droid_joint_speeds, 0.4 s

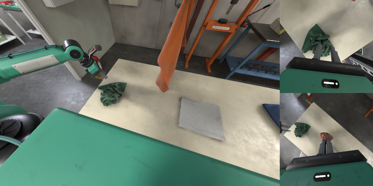R joints 117 22 -77 78 100 -90 10, 646 -28 1433, 37 31 -87, 76 -64 10, 4. L joints 81 86 -82 126 90 -67 -3, 477 371 1068, 29 -27 -92, -68 -73 0, 30. Torso joints 710. Base. Head 17 54. Camera 124 24 1490, 55 17 -82, 30 -95 0

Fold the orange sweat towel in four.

[0.00, 0.00, 0.00, 0.00, 0.00, 0.00, 0.00, 1.00, 0.00, 0.00, 0.00, 0.00, 0.00, 0.00, 0.00, 0.72, 0.000, 0.000, 0.000, 0.000, 0.00, 0.00]
